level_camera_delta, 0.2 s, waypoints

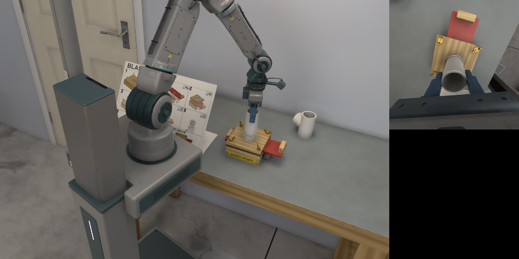R 234 771 1140, 0 100 0, -12 0 -99, 48. Base. Camera 944, 1 59 80, 100 -2 0

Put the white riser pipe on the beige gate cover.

R500509500500499501489 B500500500
